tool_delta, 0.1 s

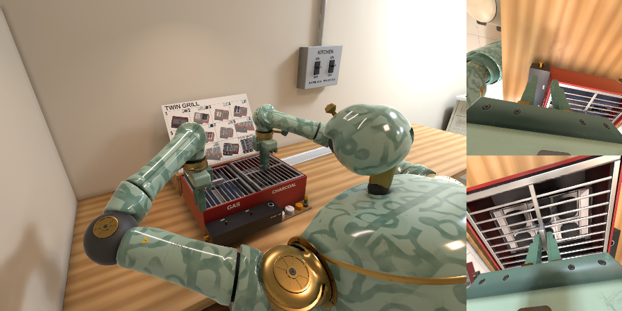R 110 462 869, 1 100 0, 46 -1 -89, 12. L -116 429 577, 1 100 0, -44 0 90, 28. Base. Camera 606, -2 43 90, 100 4 0

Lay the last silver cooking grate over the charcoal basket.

R500501503500500500488 L500499500 B500500500
